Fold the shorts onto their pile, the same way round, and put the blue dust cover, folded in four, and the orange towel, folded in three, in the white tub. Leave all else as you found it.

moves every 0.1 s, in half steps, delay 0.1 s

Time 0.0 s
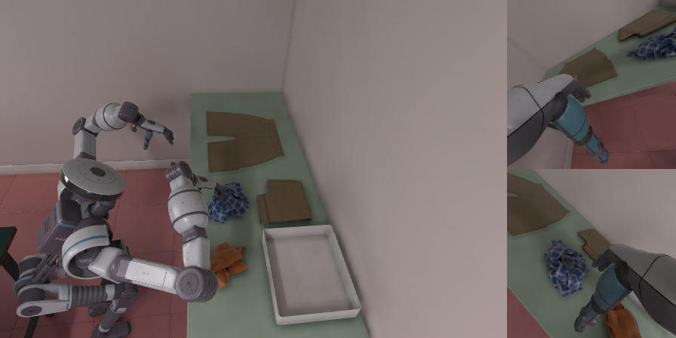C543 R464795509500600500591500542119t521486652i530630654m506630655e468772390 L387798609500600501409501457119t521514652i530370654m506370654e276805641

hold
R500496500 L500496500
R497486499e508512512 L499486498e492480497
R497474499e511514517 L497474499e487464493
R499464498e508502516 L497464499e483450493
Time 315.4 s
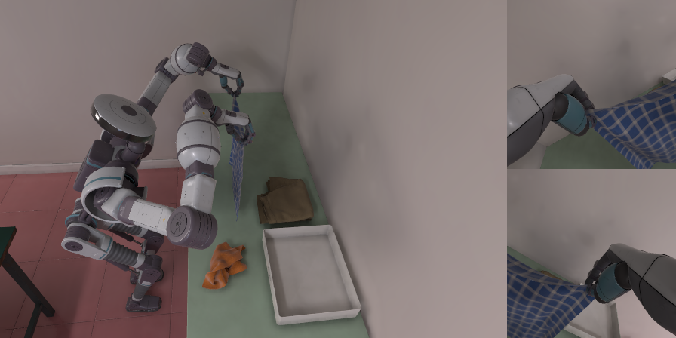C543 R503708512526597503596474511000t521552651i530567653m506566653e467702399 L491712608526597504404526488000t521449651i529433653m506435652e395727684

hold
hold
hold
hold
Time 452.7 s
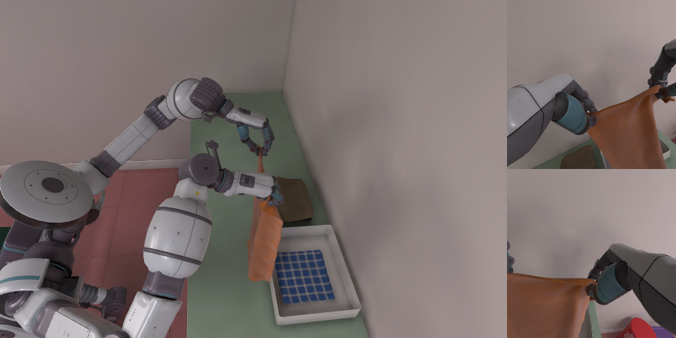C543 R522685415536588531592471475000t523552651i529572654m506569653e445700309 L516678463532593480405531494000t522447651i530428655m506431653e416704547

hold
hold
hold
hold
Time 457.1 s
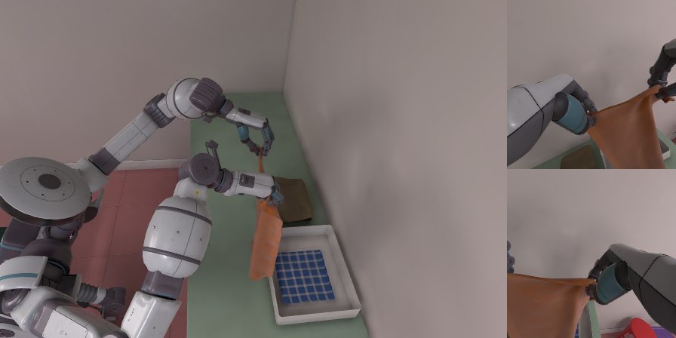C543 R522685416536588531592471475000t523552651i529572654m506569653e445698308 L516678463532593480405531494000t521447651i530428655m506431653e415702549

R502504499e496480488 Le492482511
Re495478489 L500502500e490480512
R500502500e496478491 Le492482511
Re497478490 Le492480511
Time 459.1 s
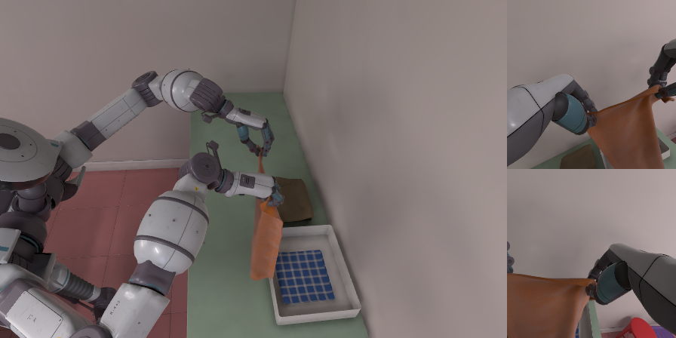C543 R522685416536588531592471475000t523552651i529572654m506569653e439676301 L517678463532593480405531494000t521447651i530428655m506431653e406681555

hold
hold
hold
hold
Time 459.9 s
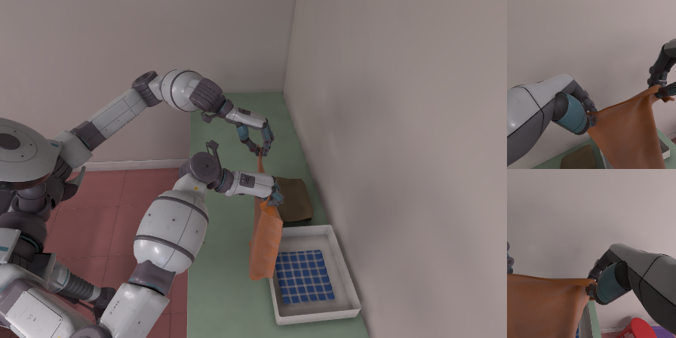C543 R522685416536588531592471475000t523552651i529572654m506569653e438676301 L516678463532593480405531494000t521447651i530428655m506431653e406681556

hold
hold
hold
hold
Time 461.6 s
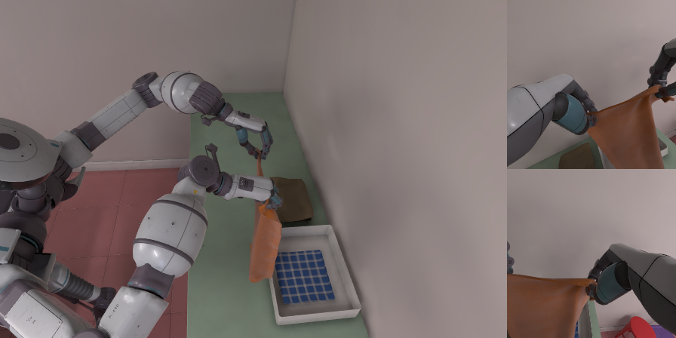C543 R521688414535589531593472475000t523552651i529572654m506569653e438677300 L516682462530593480405530494000t521447651i530428655m506431653e406682556

R488534490 L490534489500500504500
R487538491500500504500 L489540492500500504500
R487534491498500505500e494506487 L487536493500502504500
R486534494498500505500 L487534496498502505500
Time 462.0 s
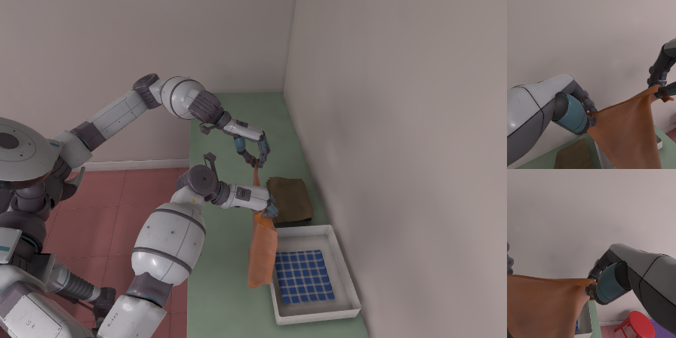C543 R519696412533589530593475474000t523552651i529572654m506569653e437681297 L514689460528594479404527495000t522447651i530428655m506431653e406685557

R485534496500500504500 L485534496498500505500
R484538499500500504500 L484538499498500505500
R483536497498500505500 L484538499500500504500e491506509
R483536497498500505500 L483536497500500504500
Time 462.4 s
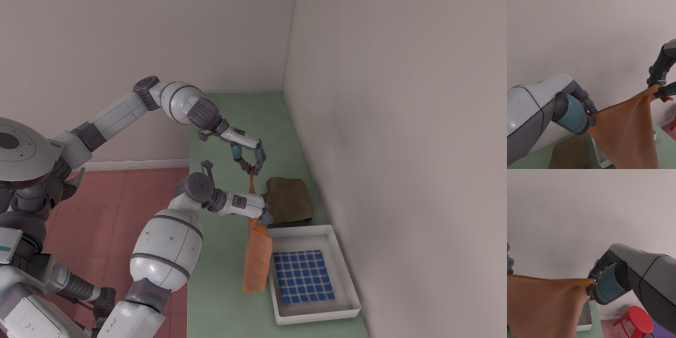C543 R515704411530591530594477474000t523552651i529572654m506569653e437683295 L510698459524595478403524495000t522447651i530428655m506431653e405688558

R480534496499500507500 L480532496498500505500
R479530497 L479532497499500507500
R479526497500500504500e494500492 L477526498499500507500
R474524497499500507500e494498492 L474522497499500507500
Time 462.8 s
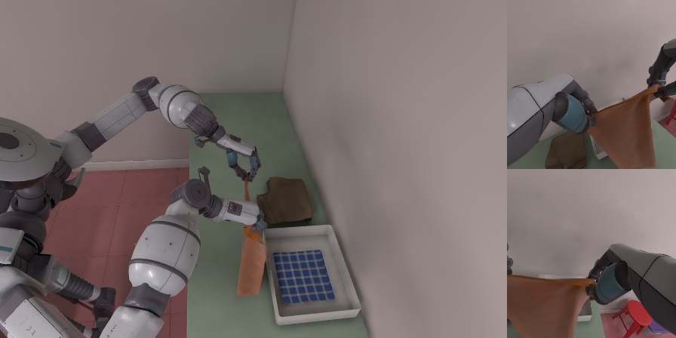C543 R511711411526592529595481474000t523552651i529572654m506569653e436686293 L506705459520595478402520495000t521447651i530428655m506431653e403690560

R471518496500500509500 L470520495499500507500
R469516496499500507500 L467518496499500507500
R466514495497500508500 L465516497500500509500
R463516494497500508500 L464514496500500509500
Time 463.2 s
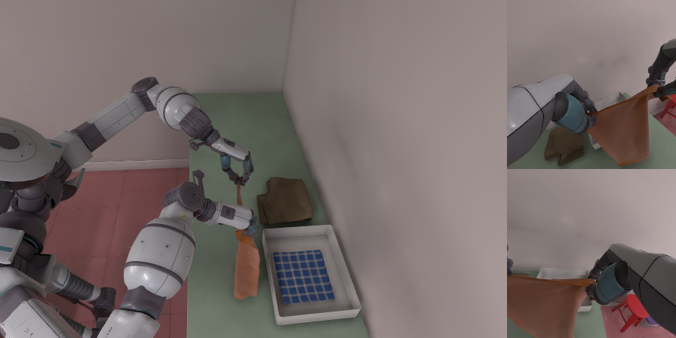C543 R505715410522593529596486474000t523552651i529572654m506569653e435686291 L499709458516596477401515494000t521447651i530428655m506431653e401691562

R462514495499500507500 L462512495499502507500
R462512495500500509500 L462512495499502507500e485494510
R462510495498500510500 L462510495500500509500e487492509
R462508495497500508500 L462508495500500509500
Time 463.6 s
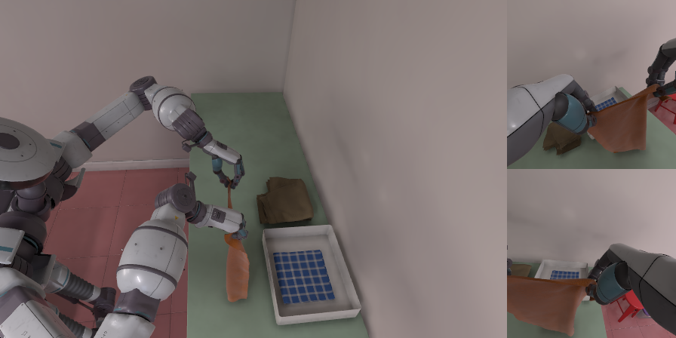C543 R496718409516595528596491474000t523551651i529572654m506569653e434687290 L491712457510597477401509495000t521447651i530428655m506431653e399692564

R462510495499500507500 L464510496500500509500
R464510496500500509500e492494493 L464510496498500510500
R464508496498500510500 L464508496497500508500
R464506496498500510500 L462508495499500507500
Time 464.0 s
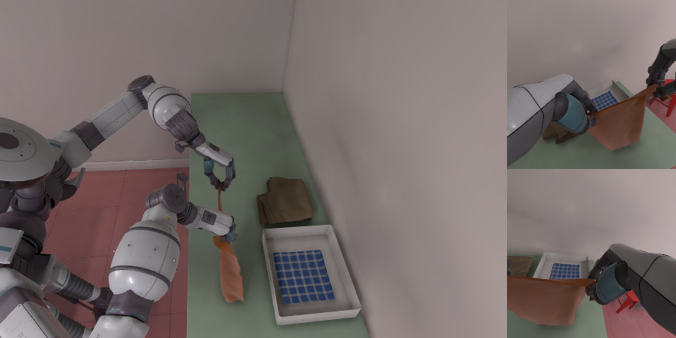C543 R488721408511596527597497474000t523551651i529572654m506569653e432686288 L483714456504597476400503495000t521447651i530428655m506431653e397691565

R462506496499500507500 L462508496500500509500
R462508495499500507500 L462506495500500509500
R463508494498500510500 L462506495500500509500
R463508494498500510500 L462506496500500509500e489492505
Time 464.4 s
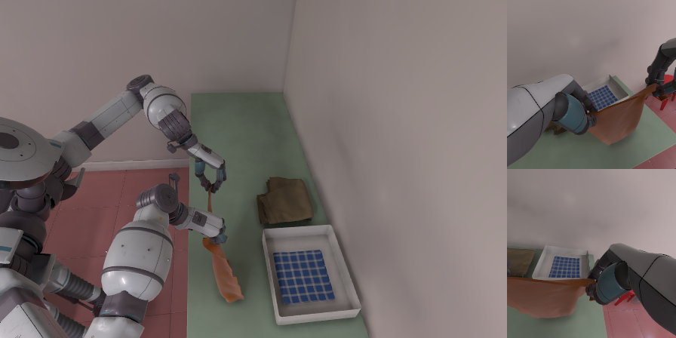C543 R479722407505596527597502474000t523551651i529572654m506569653e431686287 L474716455499597475400498494000t521447651i530428655m506431653e395692566

R464508496499500507500 L464508496498500510500
R464508496500498509500 L464508496497500508500
R463508494498498510500e493494495 L462508495498502510500
R463508494498500510500e493492495 L464508496500500509500
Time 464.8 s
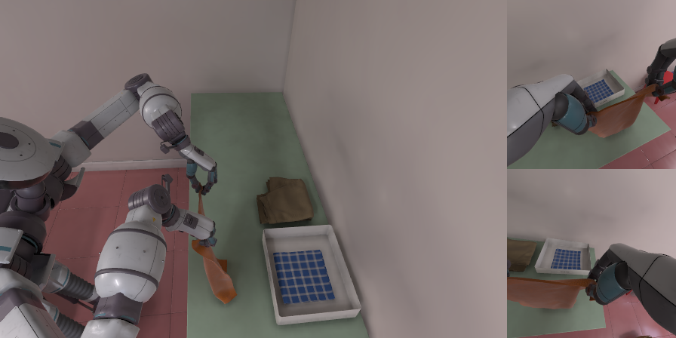C543 R471724406499597526596508475000t523551651i529572654m506569653e430686285 L466718454493596474401491494000t521448651i530428655m506431653e393691568

R464508496498500510500e496496496 L464508496500500509500
R464508496498500510500e496496497 L464508496498500510500
R464512496498500510500t501518493 L464512496498500510500
R467510496500500509500 L467510496500500509500
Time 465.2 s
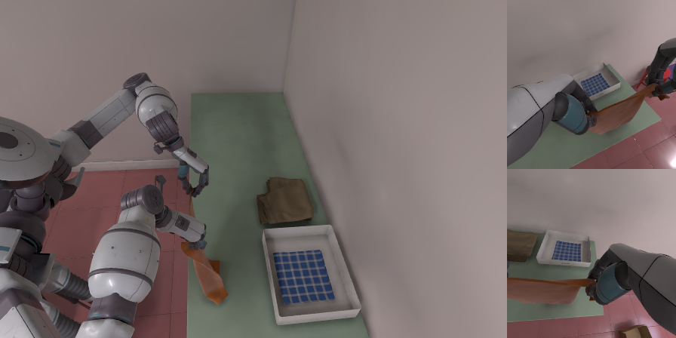C543 R463726405493597525596514474000t523551651i529572654m506569653e429685284 L457720453487596474401485494000t521448651i530428655m506431653e391691569

R471508496499500507500 L470508497500500509500
R478506496499500507500 L479506497
R485504496498500505500 L483504497500502504500
R490502498 Lt503482493
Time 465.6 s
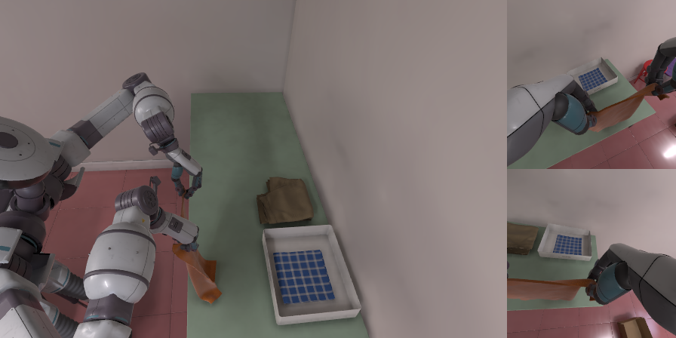C543 R457728404488596525595519474000t523551651i529572654m506569653e428685284 L451721452482595473402480494000t521448651i530428655m506431653e390691569

hold
R500500500
L500500500
hold
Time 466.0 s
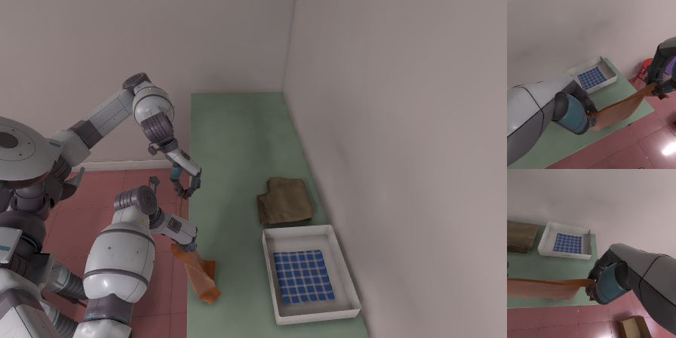C543 R456728404487596524595519474000t523551651i529572654m506569653e428685284 L451721452481595474402479495000t521448651i530428655m506431653e390691569

hold
hold
hold
hold
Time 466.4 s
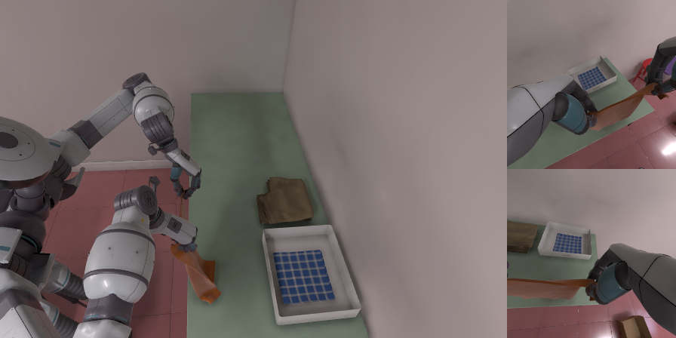C543 R456728404487596524595519474000t523551651i529572654m506569653e428685284 L451722452481595474402479495000t521448651i530428655m506431653e390691569

hold
hold
hold
R503496501501502497500 L503496501499500498500
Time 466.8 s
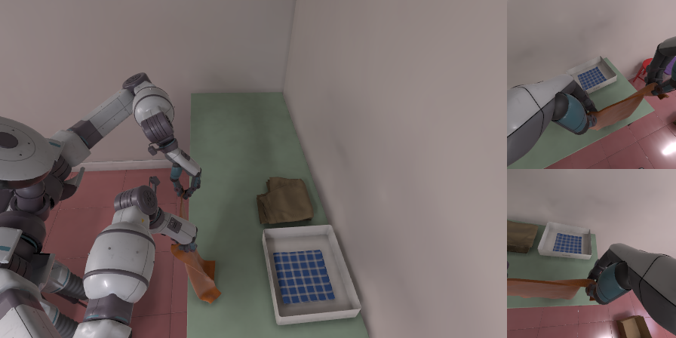C543 R456728404487596524595519474000t523551651i529572654m506569653e428685284 L451722452481595474402479495000t521448651i530428655m506431653e390691569

R504492500500506496500 L505492502498502496500
R507488501500508496500 L508486503499504494500
R510486502501510493500 L510482502500504491500
R513482503502512490500 L513480503499504489500
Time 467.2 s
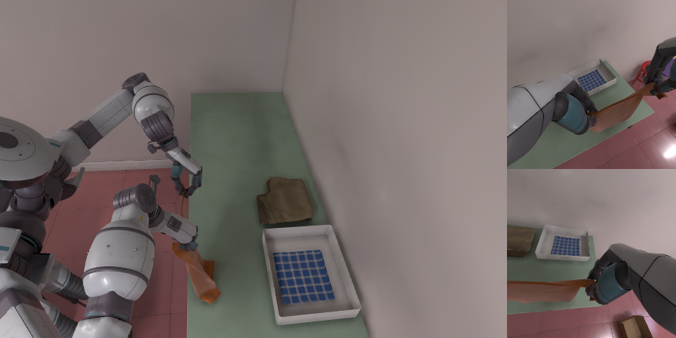C543 R457726404491596525594516470000t523551651i529572654m506569653e429684284 L452719452484595473402482497000t521448651i530428655m506431653e390691570

R514480502501514488500 L515480504499506489500
R517480503499514489500 L517478503499506489500
R517480503499514489500e505476520 L519478502499506489500
R517482503499514489500 L520478504499506489500e495496503
